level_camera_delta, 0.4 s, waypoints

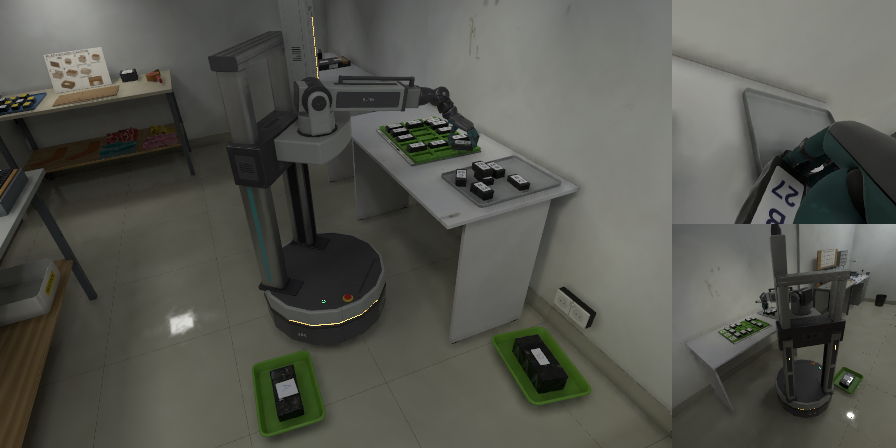R 489 754 1640, 1 100 -1, 93 -1 -36, 87, tips 16 -3 122, 21 100 120, 4 99 123, -13 97 120, -28 95 102. Base. Camera 1587, -4 57 82, 100 8 0

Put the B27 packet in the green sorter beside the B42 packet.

R451500642501455501485t501511501i500493502m500498500r500500500l500500500 B500500500
